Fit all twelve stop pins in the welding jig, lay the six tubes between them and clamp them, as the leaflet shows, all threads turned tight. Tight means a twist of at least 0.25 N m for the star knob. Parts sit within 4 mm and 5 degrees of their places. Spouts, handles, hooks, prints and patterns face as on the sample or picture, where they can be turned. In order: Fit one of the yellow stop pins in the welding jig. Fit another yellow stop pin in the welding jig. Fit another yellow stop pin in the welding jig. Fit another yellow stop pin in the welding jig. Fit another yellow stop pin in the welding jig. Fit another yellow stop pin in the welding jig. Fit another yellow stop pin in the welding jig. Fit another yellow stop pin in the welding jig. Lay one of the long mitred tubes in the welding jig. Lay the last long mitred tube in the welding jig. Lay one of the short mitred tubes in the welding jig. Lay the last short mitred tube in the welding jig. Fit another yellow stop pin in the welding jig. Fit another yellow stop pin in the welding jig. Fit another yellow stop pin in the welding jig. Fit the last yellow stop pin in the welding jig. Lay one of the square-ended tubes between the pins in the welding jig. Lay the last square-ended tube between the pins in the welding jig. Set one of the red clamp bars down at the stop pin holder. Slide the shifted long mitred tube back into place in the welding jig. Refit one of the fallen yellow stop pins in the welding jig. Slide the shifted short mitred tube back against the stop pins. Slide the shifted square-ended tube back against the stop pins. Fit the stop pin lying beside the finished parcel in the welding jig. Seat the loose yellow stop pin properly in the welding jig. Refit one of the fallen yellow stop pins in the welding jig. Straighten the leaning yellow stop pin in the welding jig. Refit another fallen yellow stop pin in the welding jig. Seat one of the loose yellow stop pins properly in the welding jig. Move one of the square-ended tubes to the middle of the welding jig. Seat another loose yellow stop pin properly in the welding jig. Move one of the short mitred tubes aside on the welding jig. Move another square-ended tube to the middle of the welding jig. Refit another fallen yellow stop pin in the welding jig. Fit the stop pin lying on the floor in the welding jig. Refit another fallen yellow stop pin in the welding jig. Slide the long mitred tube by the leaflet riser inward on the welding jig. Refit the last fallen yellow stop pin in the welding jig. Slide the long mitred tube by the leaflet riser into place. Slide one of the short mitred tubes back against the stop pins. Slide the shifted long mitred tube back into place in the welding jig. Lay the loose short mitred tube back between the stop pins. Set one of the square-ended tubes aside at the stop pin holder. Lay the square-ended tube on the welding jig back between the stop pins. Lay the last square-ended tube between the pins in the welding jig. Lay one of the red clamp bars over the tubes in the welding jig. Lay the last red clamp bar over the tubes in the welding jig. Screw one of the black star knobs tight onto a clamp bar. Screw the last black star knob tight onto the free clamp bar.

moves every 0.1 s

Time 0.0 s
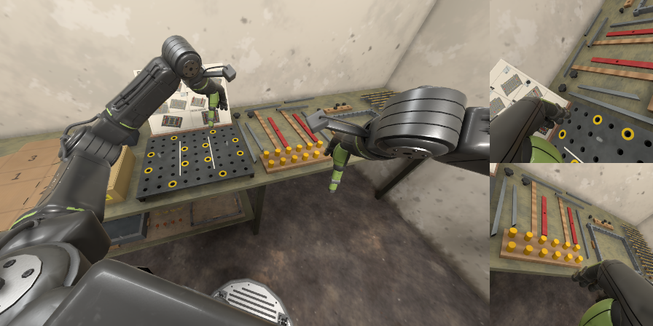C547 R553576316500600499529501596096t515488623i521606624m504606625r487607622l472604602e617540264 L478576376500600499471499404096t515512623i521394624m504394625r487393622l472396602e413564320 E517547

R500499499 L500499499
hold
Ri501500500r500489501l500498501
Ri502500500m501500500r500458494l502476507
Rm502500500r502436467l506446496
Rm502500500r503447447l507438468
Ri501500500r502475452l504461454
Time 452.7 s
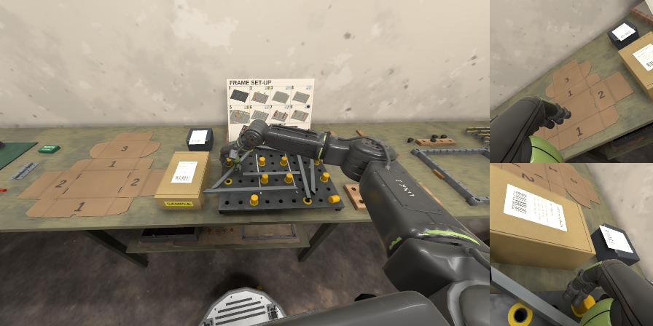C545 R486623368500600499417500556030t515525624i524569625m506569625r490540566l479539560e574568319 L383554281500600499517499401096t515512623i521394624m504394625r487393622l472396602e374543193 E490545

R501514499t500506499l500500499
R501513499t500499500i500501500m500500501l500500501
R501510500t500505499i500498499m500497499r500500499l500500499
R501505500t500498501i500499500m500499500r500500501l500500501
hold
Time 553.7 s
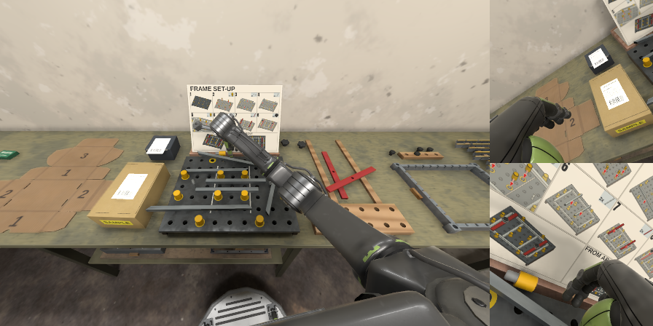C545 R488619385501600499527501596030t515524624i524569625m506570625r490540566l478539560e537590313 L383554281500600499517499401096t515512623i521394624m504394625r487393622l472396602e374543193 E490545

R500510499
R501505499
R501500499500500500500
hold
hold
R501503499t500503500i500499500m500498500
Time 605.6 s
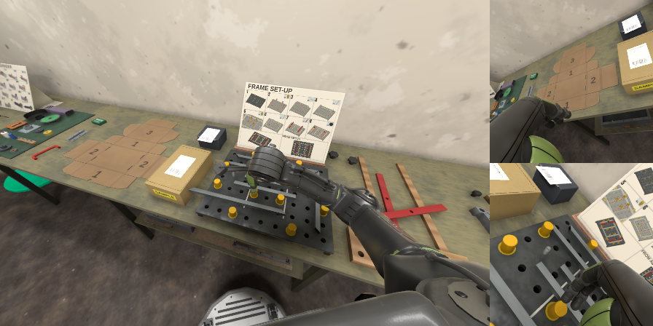C545 R507612333501600494495506600023t515528624i524566625m506566625r490540566l479539559e575599306 L382554281500600499517499401096t515512623i521394624m504394625r487393622l472396602e374543193 E490545

R469500497499519500500e477443539
R472505497499519501500e472457527
R474514496499517501500e469478515
R480520496499512501500e476491507
R491520498499506501500e489495503
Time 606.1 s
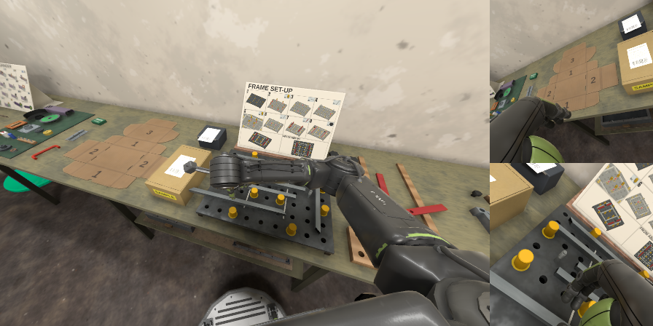C545 R492617332499600493526508596023t515528624i524566625m506566625r490540566l479539559e562580318 L383554281500600499517499401096t515512623i521394624m504394625r487393622l472396602e374543193 E490545

R499514500e499496501
Re500499500
R502501499
hold
hold
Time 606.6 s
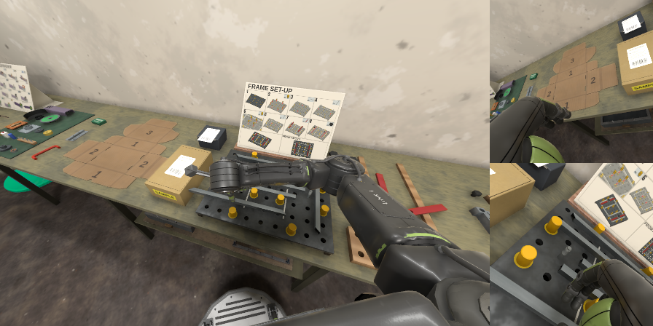C545 R492621332498600492527508596023t515528624i524566625m506566625r490540566l479539559e562580318 L383554281500600499517499401096t515512623i521394624m504394625r487393622l472396602e374543193 E490545

hold
hold
R502498499
hold
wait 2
R501504500e499497501
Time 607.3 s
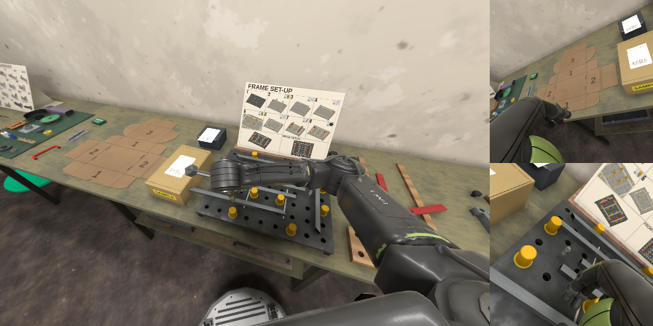C545 R492621332498600492527508596023t515528624i524566625m506566625r490540566l479539559e562580318 L383554281500600499517499401096t515512623i521394624m504394625r487393622l472396602e374543193 E490545

R501509500e500494502
R501512500e499494502
R501513499e499494502
R501512499e499494502
R501510500501501500500e498497501
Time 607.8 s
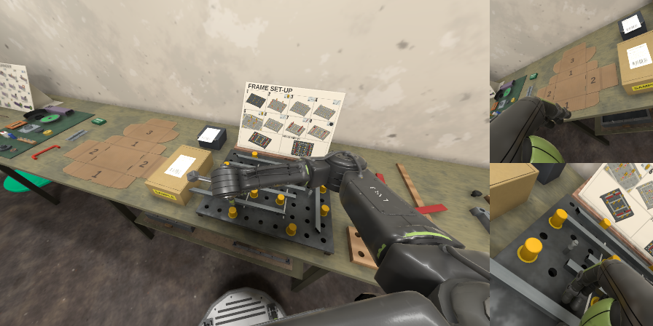C545 R492627332498600492527508596023t515528624i524566625m506566625r490540566l479539559e563577319 L383554281500600499517499401096t515512623i521394624m504394625r487393622l472396602e374543193 E490545

Re498498501
R501501499500500500500
hold
hold
Rt500505500i500496500m500495500
hold
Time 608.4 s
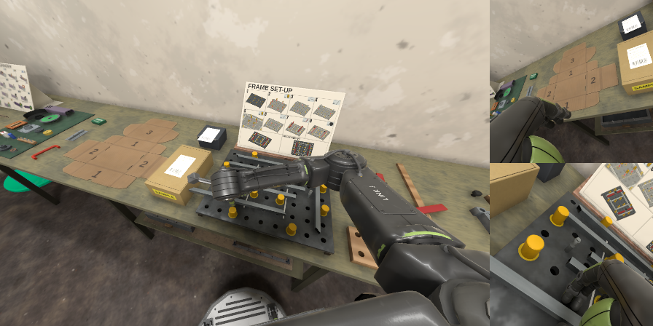C545 R492629332498600493528508596021t515529624i524566625m506565625r490540566l479539559e562576320 L383554281500600499517499401096t515512623i521394624m504394625r487393622l472396602e374543194 E490545

Ri500495500m500495500
Rt500504500i500495500m500495500
Rt500499500i500495500m500495500
Ri500495500m500499500
Rt500505498i500499499m500498498
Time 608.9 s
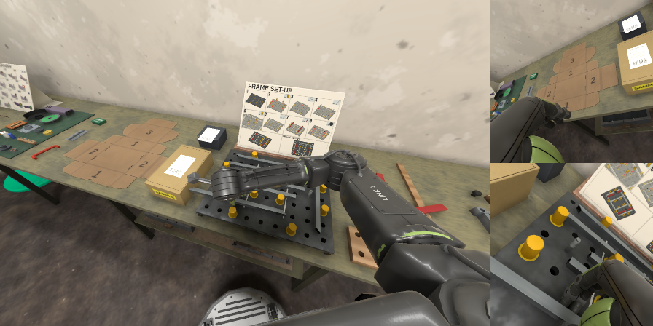C545 R492629332498600493528508596013t515530625i524559626m507559626r490540566l479539559e562576320 L383554281500600499517499401096t515512623i521394624m504394625r487393622l472396602e374543194 E490545

Rt501514496i499498498m500496497r500500498l500500498
Rt502520494i499496498m499493497r500500497l501500497
Ri499493498m499492497
R502499499r500500497l501501497
R506498497t501515495m500490496r500500497
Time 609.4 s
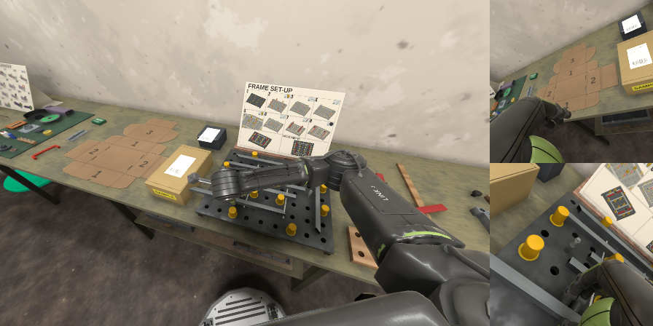C545 R492629332498600493528508596010t515534624i524560625m506559625r490540562l479539556e562576320 L383554281500600499517499401096t515512623i521394624m504394625r487393622l472396602e374543194 E490545

R512496495i498492497l500500498
R518495492r500500497l500500498e515491500
R523495490e519485501
R525495487t501516495r500501497l500501498e520488499
R525497485500501500500e519491498
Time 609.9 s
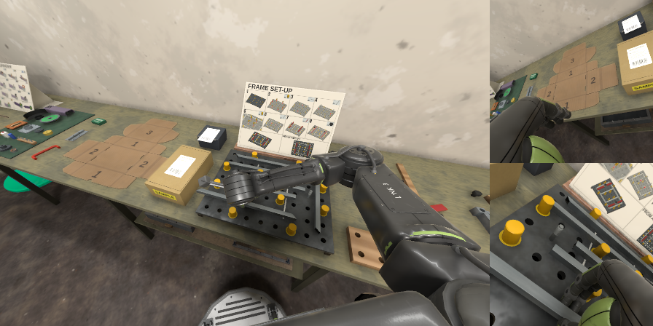C545 R501628327498600493528508596010t515534624i523559625m507559626r490540558l479540553e571572319 L383554281500600499517499401096t515512623i521394624m504394625r487393622l472396602e374543193 E490545

R524498483e518487499
R523499483r499501499l500501498e516492497
R520499485e514497496
R516499488e511500496
R510499493r500501499e507499498
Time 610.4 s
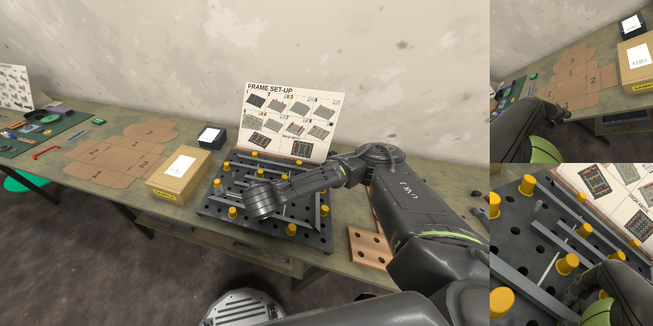C545 R512627320498600493529507595010t515534624i523559625m507559625r490542557l478542551e579569317 L382554281500600499517499401096t515512623i521394624m504394625r487393622l472396602e374543193 E490545

R504499497
hold
hold
R501500499501500499500
R501501497502500498500e492497503
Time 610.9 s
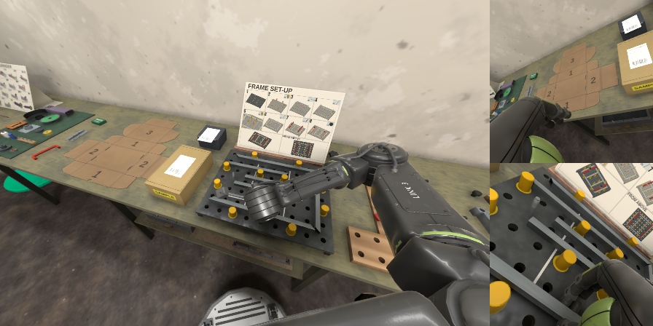C545 R513627319498600493529507595010t515534624i523559625m507559625r490542556l478542551e580569317 L382554281500600499517499401096t515512623i521394624m504394625r487393622l472396602e374543193 E490545

R501502496502499498500e492493504
R502501496502499499500e493492503
R503501496e496493502
R504500496e499491502
R505499497500500500500e499492501
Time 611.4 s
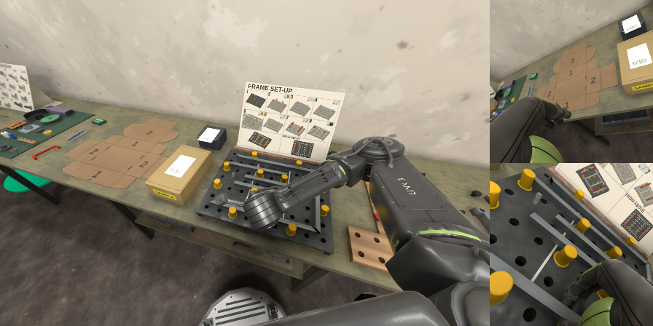C545 R514629317501600496528504596010t515534624i523559625m507559625r490542556l478542551e577565319 L382554281500600499517499401096t515512623i521394624m504394625r487393622l472396602e374543193 E490545

R506499498e500493500
R506499498e502494500
R505499498
hold
hold
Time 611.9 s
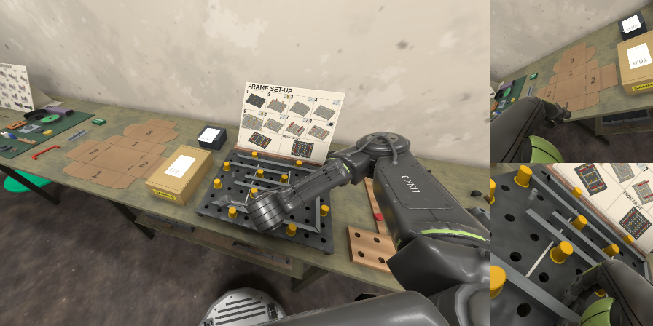C545 R516629317501600496528504596011t515533624i524559625m507559626r490542556l478542551e578563319 L382554281500600499517499401096t515512623i521394624m504394625r487393622l472396602e374543193 E490545

hold
R501500499t501508498i500497499m499495498
Rt500501500i500500501m500499500
Rt500498500i500502500m500502500
Rt500496500i500504500m500504500
Rt500493499i500507499m500508499r500499502l500499501
Rt500494500i500507500r500497503l500498505
Rt500497500i500503500m500504500r500498506l500499504
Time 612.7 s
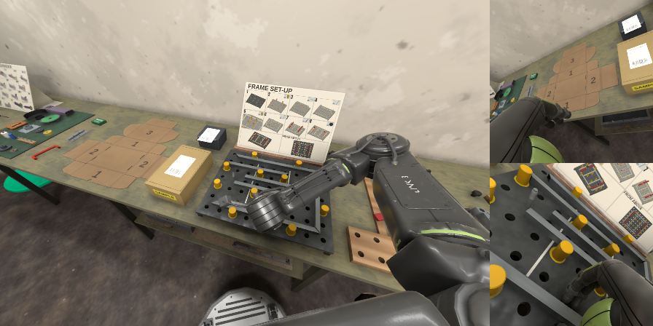C545 R516629316501600496528504596025t515527624i524567625m507567625r490540558l478540553e578563319 L382554281500600499517499401096t515512623i521394624m504394625r487393622l472396602e374543193 E490545

Rr500499504l501498504
R501495500m499500500r500500503l501499504
R501488500r500500502l501499504
R501478502r500500502l500501503e501480502
R500466505r500500502l500500502e498463503
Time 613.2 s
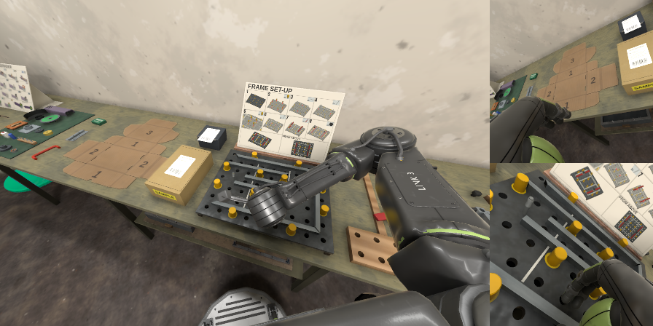C545 R516623317501600496528504596025t515527624i524566625m506567625r490540563l478539559e579560319 L382554281500600499517499401096t515512623i521394624m504394625r487393622l472396602e374543193 E490545

R499467516r500500502e500455500 Le500500500
R497478533501500500500r500500502e505467498
R497491546e508486497
R496496552e504496498
R496499552501499501500e503504499
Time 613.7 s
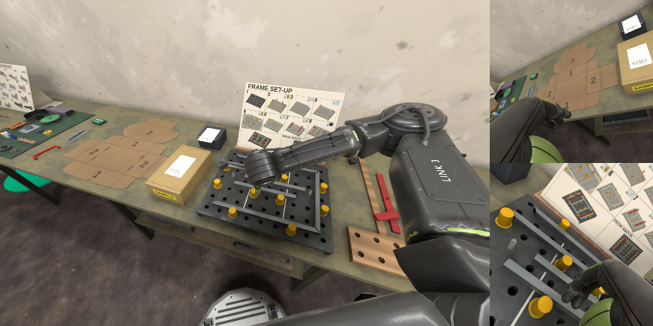C545 R514615335501600496528503596025t515527624i524566625m506567625r490540565l478539560e580546318 L383554281500600499517499401096t515512623i521394624m504394625r487393622l472396602e374543193 E490545

R496499552502499501500
R496499552
R495500552
R495502550502500500500
R496507546e484504505
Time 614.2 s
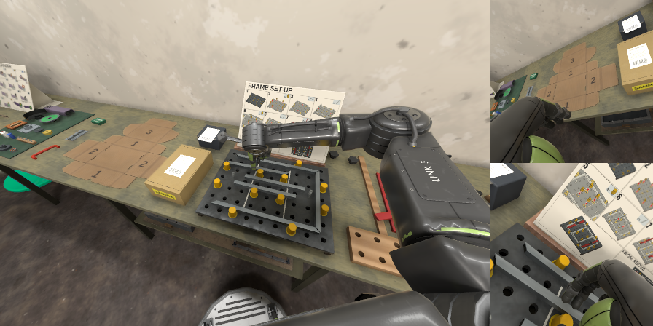C545 R511615365501600498528502596025t515527624i524566625m506567625r490540565l478539560e577548320 L382553281500600499517499401096t515512623i521394624m504394625r487393622l472396602e374544194 E490545

R498512534
R499515516501500501500
R501514503
hold
hold
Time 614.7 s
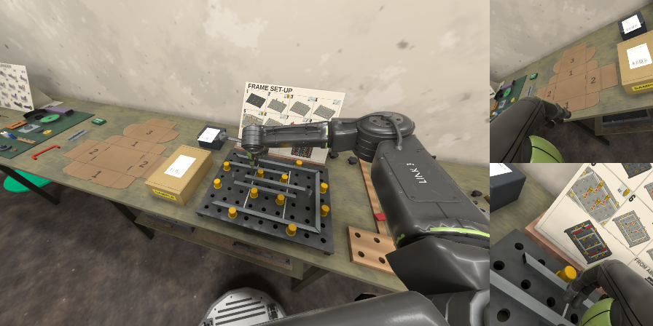C545 R510621372500600499528501596025t515527624i524566625m506567625r490540565l478539560e573552321 L383554281500600499517499401096t515512623i521394624m504394625r487393622l472396602e374543193 E490545

hold
hold
R500504499
R500509499
R501513499
R501514499
